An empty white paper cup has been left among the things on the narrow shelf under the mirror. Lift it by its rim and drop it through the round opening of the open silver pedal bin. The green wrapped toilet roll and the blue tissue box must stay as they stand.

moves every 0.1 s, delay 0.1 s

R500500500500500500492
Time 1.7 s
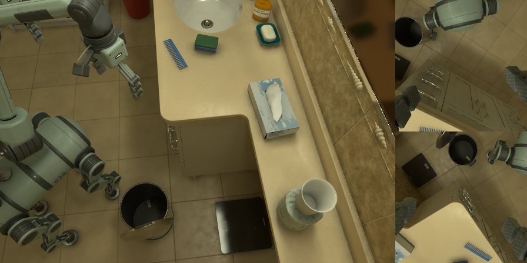C563 R450651361500600500422500563116e373621377 L369665422500600500422500563116e292625452

R505501497501501499500
R513502491502504496485
R522503485503506494500
R528504481504508492485e511497489
R534505477505510490500e513498489
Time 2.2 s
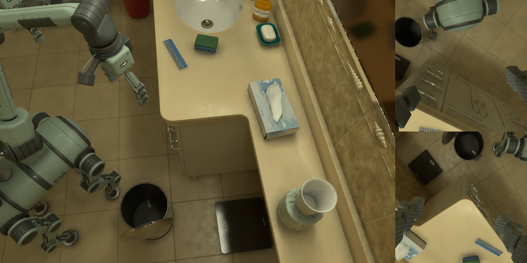C563 R458652356507600503427503568100e375620375 L369665422500600500422500563116e292625452

R539506474506511488490e519502496
R542507473506511487500e525506502
R543507472505512487490e525506500
R542506472505512487500
R542506472506512487490
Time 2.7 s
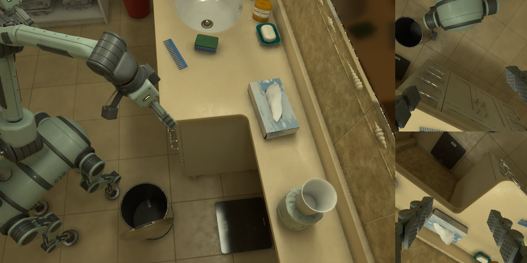C563 R480655341530595510445509583078e387622372 L369665422500600500422500563116e292625452

R542507472506512487500
R542507472506512487491e517501485
R542507472506512487500e516501484
R542507471506512487490e517503485
R542508471505512487500e518505486
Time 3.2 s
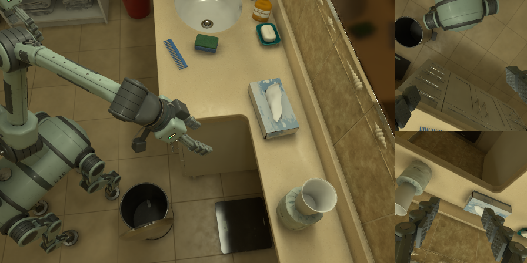C563 R503659325553584512467508594063e398623364 L369665422500600500422500563116e292625452

R542508472505512487490e519506486
R542508472506512487500e519507485
R542508472506512487491e520508484
R541509472506512487500
R541509472506512486490
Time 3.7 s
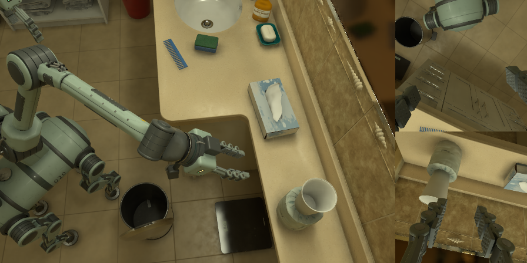C563 R526664309573568506490502600042e410626354 L369665422500600500422500563116e292625452

R541509472506512487500
R541510472506512487500
R538510475505511488500
R532509478504510489500e517514484
R525507483503507492500e514513485
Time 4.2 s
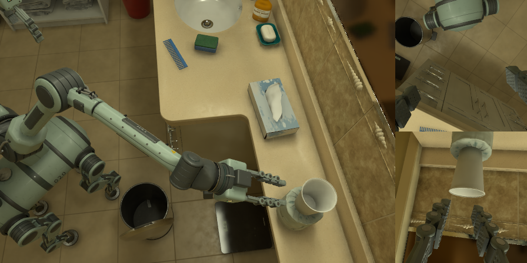C563 R548669294587550495511491599034e423635345 L369665422500600500422500563116e292625452

R519505487e513513488
R512503493e509509492
R505501498500501499500
hold
hold
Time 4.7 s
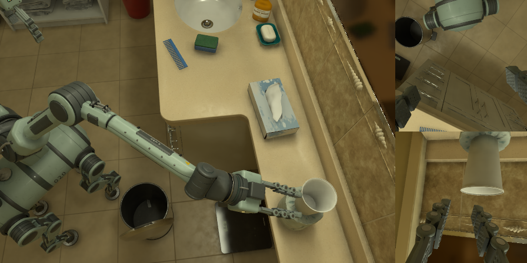C563 R555671289589545491516488598034e429641340 L369665422500600500422500563116e292625452

R502501500
R511505499
R522511498500499500500
R531516497
R533518497501500500492
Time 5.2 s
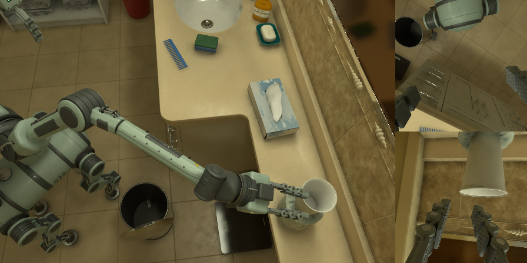C563 R562674289589545492515488598034e433645338 L369665422500600500422500563116e292625452

R529518498
R522516498500500499481
R515512499
R510508500
R505504500
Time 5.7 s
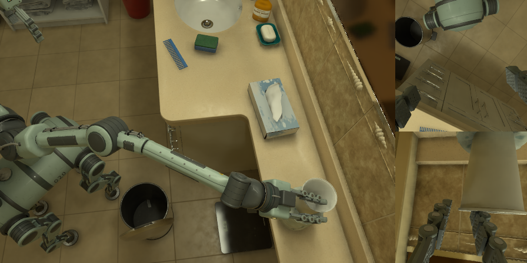C563 R575683288589545492515488598025e444663330 L369665422500600500422500563116e292625452

hold
hold
R500499500500500500485
hold
hold
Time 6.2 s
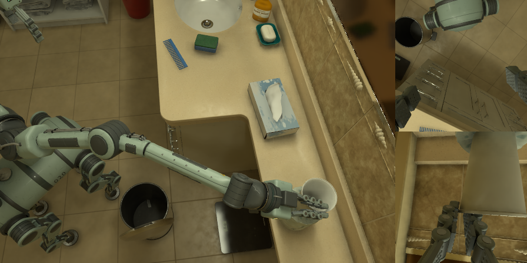C563 R576683288589545492515487598006e445666329 L369665422500600500422500563116e292625452

hold
hold
R499494500
R496488501
R491481503
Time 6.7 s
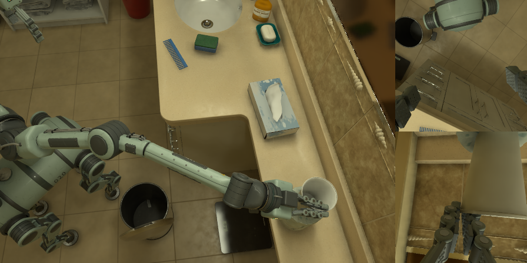C563 R575682288589545492515487598005e444666329 L369665422500600500422500563116e292625452

R487478504
R486482504
R487489504
R492495502
hold
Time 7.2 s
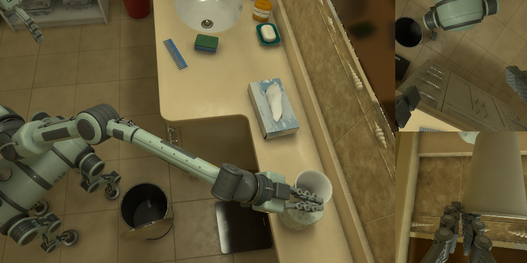C563 R569673290589545492515487598005e440655334 L369665422500600500422500563116e292625452

hold
hold
R491501503
R480501506
R470501510500499501500
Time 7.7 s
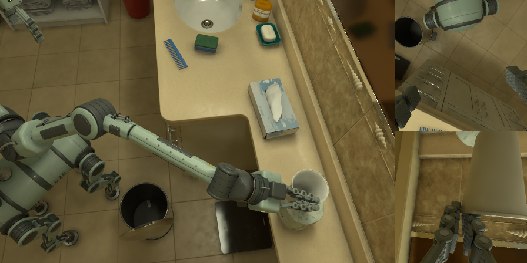C563 R566674291589545492515487598005e438652336 L369665422500600500422500563116e292625452

R462505512499497503500e470465513
R456508513499496504500e465464510
R452510514499496505500e464468512
R451513515499496506500e469476520
R452516515499496505500e477485529
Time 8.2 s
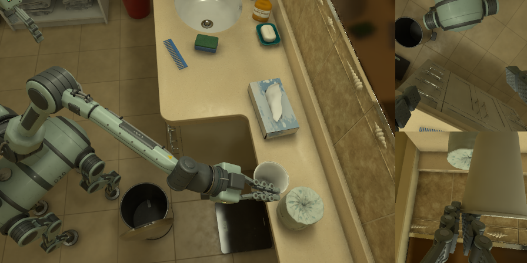C563 R542677298587549496510490599005e420633344 L369665422500600500422500563116e292625452

R453518514499496505500e481490532
R454520514499496505500e482492528
R455522513498496505500e476488514
R456525512498496505500e473487504
R457527512499495505500
